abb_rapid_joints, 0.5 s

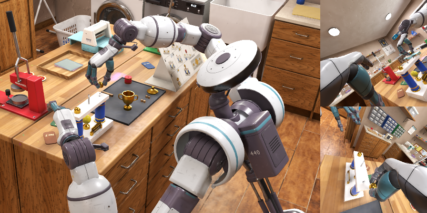R joints 143 35 -86 102 102 -64 7, 715 50 202, 1 0 -100, 46 89 0, 14, tips 21 41 153, 34 75 154, 8 75 154. L joints 39 45 47 134 85 -67 -5, 565 430 222, 69 -31 -66, -60 28 -75, 119, tips 21 14 152, 30 -130 154, 6 -130 154. Torso joints 284. Base. Camera -403 1302 1081, 47 -73 -51, -81 -58 8
T_ROB_R: MoveAbsJ [142.7,34.6,-85.5,101.7,101.8,-63.9,6.8], vmax, fine, tool0;
T_ROB_R: g_MoveTo 13.9;
T_ROB_R: Set_thumb [21.0,40.9,152.7];
T_ROB_R: Set_index [33.7,75.3,154.0];
T_ROB_R: Set_middle [8.1,75.0,154.1];
T_ROB_L: MoveAbsJ [38.6,45.5,47.4,133.6,85.1,-66.8,-5.2], vmax, fine, tool0;
T_ROB_L: g_MoveTo 119.0;
T_ROB_L: Set_thumb [21.3,13.5,151.9];
T_ROB_L: Set_index [29.9,-129.6,153.6];
T_ROB_L: Set_middle [5.8,-130.1,154.5];
Set_torso [283.7];
Set_base [0.0,0.0,0.0];

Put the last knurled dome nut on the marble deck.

T_ROB_R: MoveAbsJ [141.0,32.5,-84.1,101.7,105.9,-63.8,-1.6], vmax, fine, tool0;
T_ROB_R: g_MoveTo 0.2;
T_ROB_R: Set_thumb [21.6,57.9,147.6];
T_ROB_R: Set_index [32.2,66.9,151.3];
T_ROB_R: Set_middle [7.9,66.3,150.6];
T_ROB_L: MoveAbsJ [38.4,45.3,47.4,133.7,85.1,-66.8,-5.4], vmax, fine, tool0;
Set_torso [284.8];
